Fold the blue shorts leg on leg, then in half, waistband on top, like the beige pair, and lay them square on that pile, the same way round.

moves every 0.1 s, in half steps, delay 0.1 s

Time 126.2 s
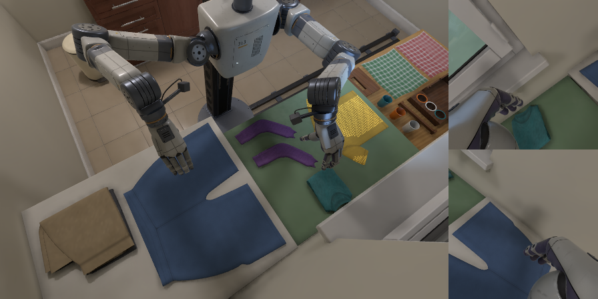C568 R472654306500600500552500415096t515488623i521606624m504606625r487607622l472604602e402624384 L581661310500600500448500585096t515512623i521394624m504394625r487393622l472396602e612644395

hold
L506498509500496498500
L517494521497490497500
L530490535496486493500e530490518
L536488544496482493500e538478527
L541486549496478491500e542462534
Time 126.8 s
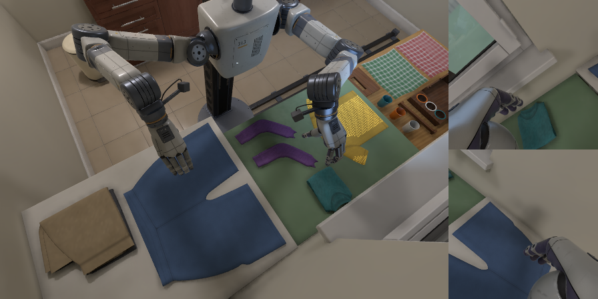C568 R472654306500600500552500415096t515488623i521606624m504606625r487607622l472604602e402624384 L585660314503600498443503582096t515512623i521394624m504394625r487393622l472396602e615643397

L544484554496476491500e541450538
L547482557496474489500e541440547
L550482561495474487500e537436549
L553482564495472487500e534432554
L555480568495470487500e529430557
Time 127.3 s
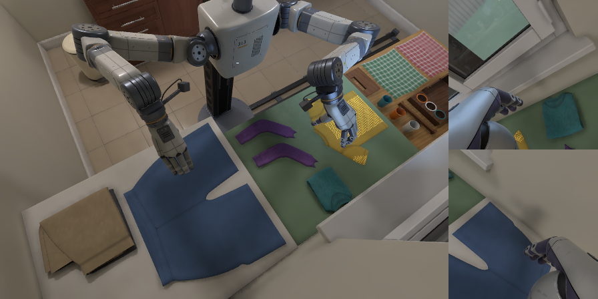C568 R472654306500600500552500415096t515488623i521606624m504606625r487607622l472604602e402624384 L596656327513599495428513568096t515512623i521394624m504394625r487393622l472396602e624632406

L558480570495470487500e523430559
L560480571495468485500e517430562
L560480571493468485500e513432563
L560478573493468485500e505432562
L560478571495468487500e501434563
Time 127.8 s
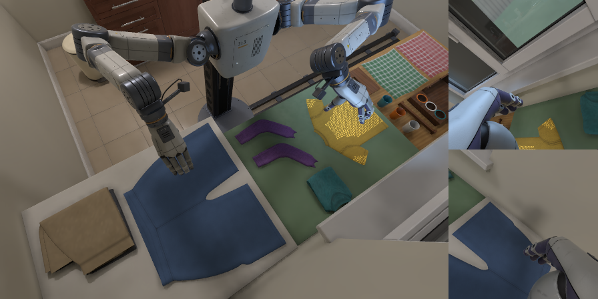C568 R472654306500600500552500415096t515488623i521606624m504606625r487607622l472604602e402624384 L610652343525597494415525547096t515512623i521394624m504394625r487393622l472396602e630616420

L560478571495468487500e495436562
L558480570495468487500e488438560
L558480570493468485500e484440559
L555482568495468487500e479444556
L555482566495470487500e475446554
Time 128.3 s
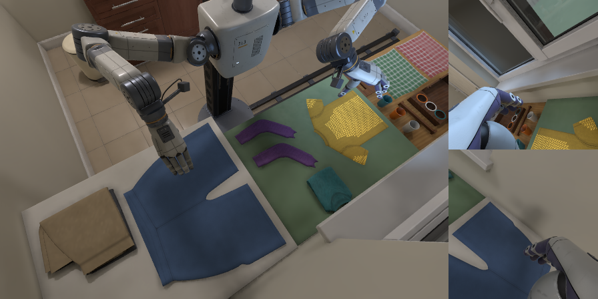C568 R472654306500600500552500415096t515488623i521606624m504606625r487607622l472604602e402624384 L625647360537593497410537523096t515512623i521394624m504394625r487393622l472396602e629601435

L552482563495472487500e479458547
L549482557495474487500e492476540
L546486554496476489500e503490532
L543486548496476491500
L538488545496480491500
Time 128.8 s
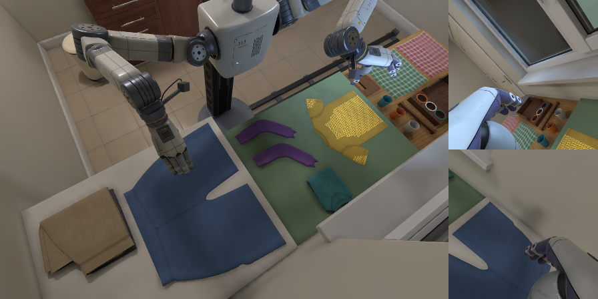C568 R472654306500600500552500415096t515488623i521606624m504606625r487607622l472604602e402624384 L637643374546589502411546501096t515512623i521394624m504394625r487393622l472396602e626593446

L533488540496482493500
L524492528499486494500
L513496514499492496500
hold
hold
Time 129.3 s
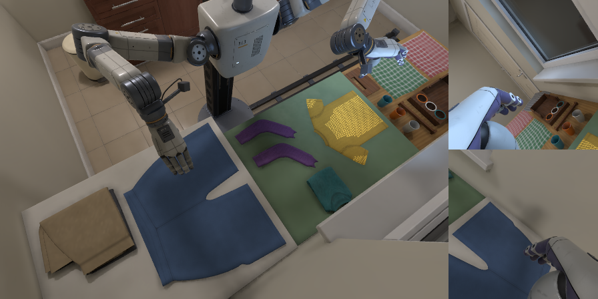C568 R472654306500600500552500415096t515488623i521606624m504606625r487607622l472604602e402624384 L643641381550587505414550490096t515512623i521394624m504394625r487393622l472396602e628593451

hold
R491512506505500505500
R482526512511500512500
R473538516514498517500
R471540518516498517500
R466542524518498519500
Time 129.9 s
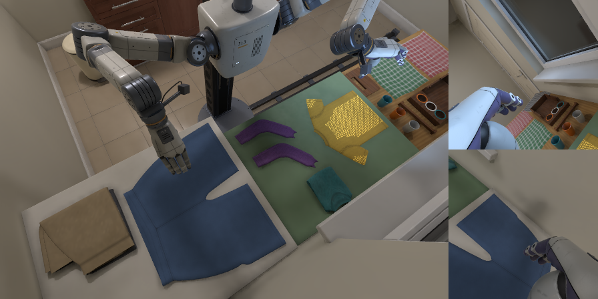C568 R469658308494600505552508415096t515488623i521606624m504606625r487607622l472604602e403623384 L643641381550587506414550490096t515512623i521394624m504394625r487393622l472396602e628593451

R463542526519498521500
R459544529521498524500
R456544532523498524500
R455542536526498525500
R451540541526498525500
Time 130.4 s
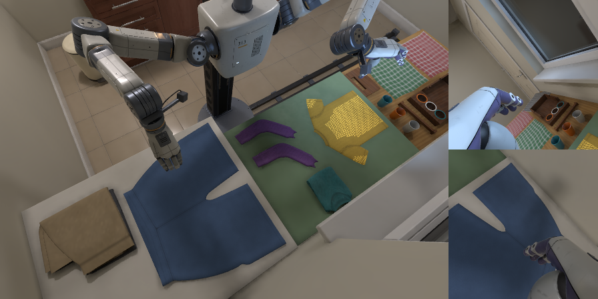C568 R458669315476594523550532420096t515488623i521606624m504606625r487607622l472604602e404620385 L643641381550587506414550490096t515512623i521394624m504394625r487393622l472396602e628593451

R450536543528498525500
R447534548530498524500e510476508
R445530550532496524500
R446526552532496524500
R447522556532496524500
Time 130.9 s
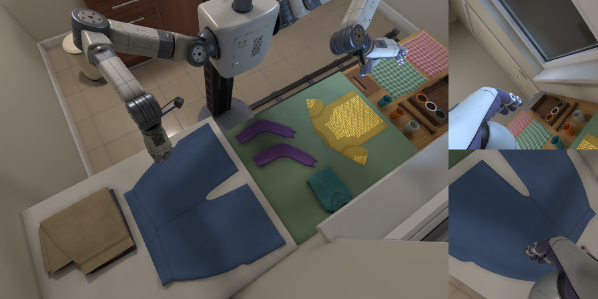C568 R446676326459582541543557430096t515488623i521606624m504606625r487607622l472604602e405616387 L643641381550587506414550490096t515512623i521394624m504394625r487393622l472396602e628593451

R447518558533498522500
R447512558533498522500
R447506558535500521500
R451502559535500519500
R453498559534500517500
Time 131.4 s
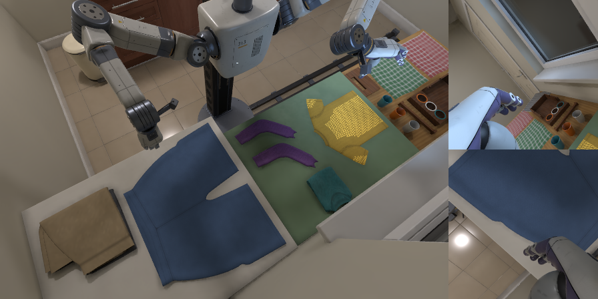C568 R433679340445560559532580449096t515488623i521606624m504606625r487607622l472604602e407612389 L643641381550587506414550490096t515512623i521394624m504394625r487393622l472396602e628593451

R457492558534500517500
R459488556534500515500
R463486555534500515500
R464484553534502513500
R468480550531502512500e517474504
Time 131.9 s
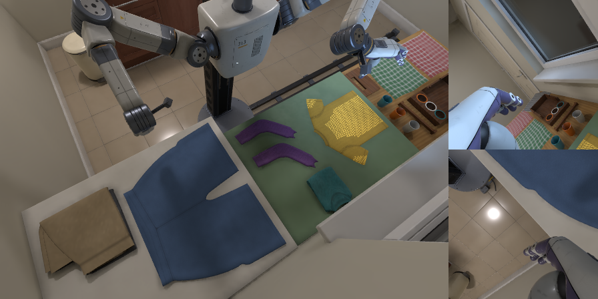C568 R423676354439533572521594474096t515488623i521606624m504606625r487607622l472604602e409607390 L643641381550587506414550490096t515512623i521394624m504394625r487393622l472396602e628593451

R471478547529504510500e528464504
R475476544528502508500e535456501
R480476541526504509500e531464500
R482476539526504507500
R485478534522504508500
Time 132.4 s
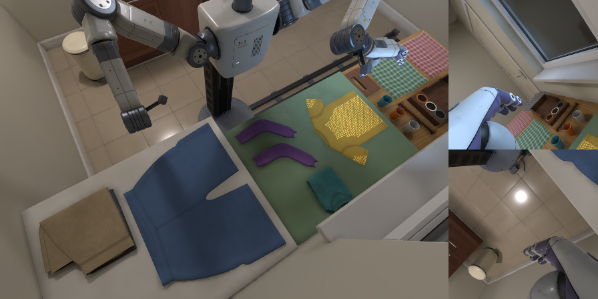C568 R416670366439510579512599497096t515488623i521606624m504606625r487607622l472604602e415599391 L643641381550587506414550490096t515512623i521394624m504394625r487393622l472396602e628593451

R486480530522504506500
R489482525517504504500
R493488516511502502500 L500500500
hold
hold
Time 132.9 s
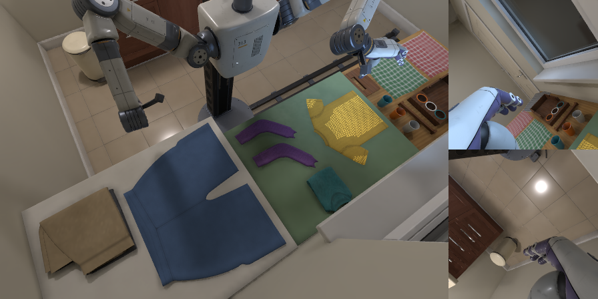C568 R413665372441495581508599512096t515488623i521606624m504606625r487607622l472604602e417597392 L643641381550587506414550490096t515512623i521394624m504394625r487393622l472396602e628593451

hold
L511500506498494500500
L523498513494490499500
L535498519491484498500
L539498522489482498500
L544500525489478498500e509506514
